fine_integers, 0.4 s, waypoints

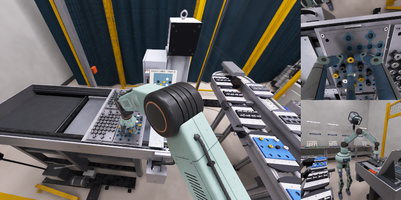R 451 349 2, 0 0 -100, 65 76 0, 21, tips 0 -19 145, 15 9 145, -17 9 146. Base. Camera 54 211 626, 75 1 -66, 2 -100 0
45106,34851,160,-10838,-29448,-2,2082,0,-1850,14522,1475,896,14507,-1706,939,14577,0,0,0

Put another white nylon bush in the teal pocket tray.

44905,32660,3133,-11029,-29382,-11,2832,0,-2186,14572,1950,1121,14608,-1968,1069,14627,13,-5,0
